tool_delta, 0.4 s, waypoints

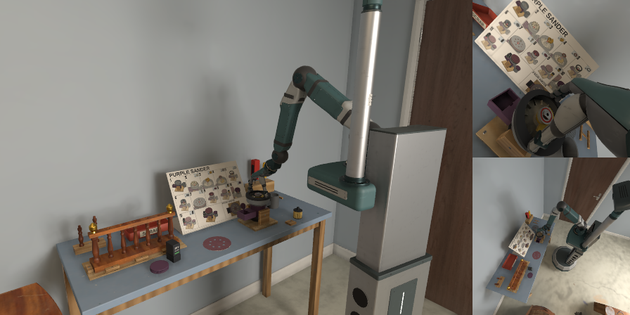R 109 522 1431, -1 100 2, -69 -2 73, 93, tips 15 -9 124, 21 100 126, 5 98 124. Base. Camera 684, 0 23 97, 100 0 0

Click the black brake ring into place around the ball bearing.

R501498483502500501497t500505501i500500500m499502502 B500500500
